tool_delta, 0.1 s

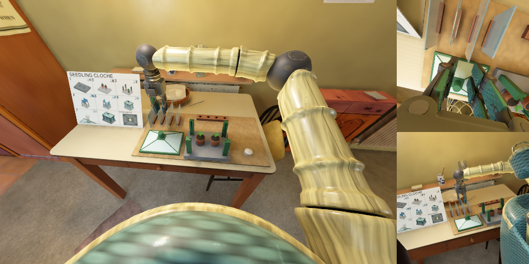R -187 392 544, 0 100 -1, 100 0 -10, 28. Camera 1320, 0 72 70, 100 0 0

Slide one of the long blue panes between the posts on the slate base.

R538461505501501500500
